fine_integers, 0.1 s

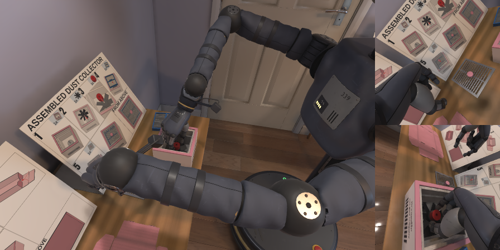R 575 -46 796, -1 -1 -100, 73 68 -1, 16, tips 15 25 124, 15 69 125, 6 43 74, -10 40 66, -22 39 60. L 751 149 867, 0 0 -100, -70 71 0, 23, tips 15 -21 124, 15 -73 125, 7 -44 74, -10 -40 66, -22 -39 59. Camera 601 462 1383, -8 -71 -69, -100 8 3
57542,-4621,79594,-12521,-28767,228,1584,1473,2533,12395,1485,6937,12550,648,4298,7385,-1016,4042,6568,-2162,3937,5950,75144,14904,86721,11927,-29028,19,2259,1478,-2066,12428,1539,-7256,12538,664,-4393,7375,-1014,-3988,6640,-2171,-3934,5930

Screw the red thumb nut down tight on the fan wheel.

57630,-4633,79574,-10780,-29511,132,1064,1482,2873,12444,1495,6431,12547,642,4313,7420,-1019,4051,6618,-2141,3947,5988,75158,14855,86737,11927,-29030,13,2251,1485,-2088,12430,1538,-7167,12539,664,-4398,7390,-1018,-3980,6639,-2116,-3942,5904
